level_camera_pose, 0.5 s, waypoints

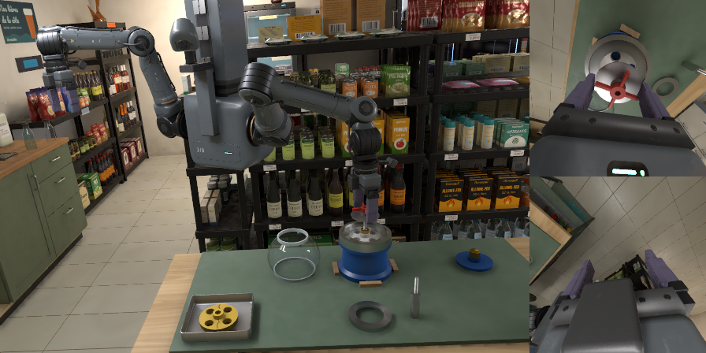R -689 207 1390, 0 100 0, -85 0 52, 94. L 249 513 1072, 0 100 1, 20 0 -98, 77. Base. Camera 716, -2 34 94, 100 7 0
R328552598500600500415500552094 L562628518500600501520500402077 B500500500

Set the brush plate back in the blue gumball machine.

L562633518500600500520500402068
